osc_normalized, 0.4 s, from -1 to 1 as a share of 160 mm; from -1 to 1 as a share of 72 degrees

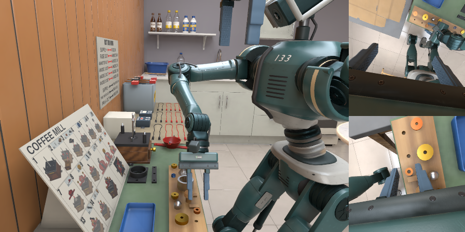R 360 118 829, 6 45 -89, 99 -14 -1, 34. L 350 261 1249, 0 0 -100, 0 -100 0, 110. Base. Camera 533 688 1224, -16 -95 -26, -99 16 3

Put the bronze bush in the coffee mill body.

[0.001, 0.001, -0.128, -0.004, -0.006, 0.001, 0.39, 0.000, 0.000, 0.000, 0.000, 0.000, 0.000, -1.00, 0.000, 0.000, 0.000]
